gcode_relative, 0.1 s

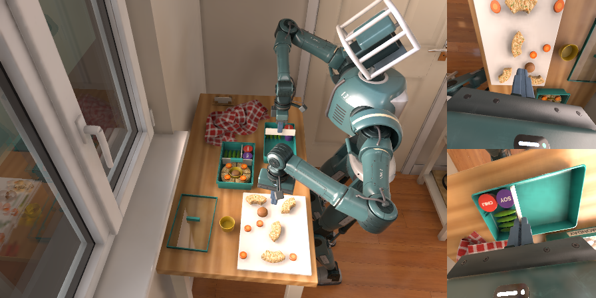R 333 -42 83, 0 0 -100, 1 100 0, 3. L 365 398 152, 1 0 -100, 98 -20 1, 0. Base. Camera 438 1136 1099, 9 -71 -70, -100 -10 -3

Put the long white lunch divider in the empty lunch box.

T1 G91 G1 X0.0 Y-0.5 Z-1.7 A0.0 B0.7 C0.0 S0.0
T2 G91 G1 X0.0 Y0.0 Z0.0 A0.0 B0.0 C0.0 S0.4
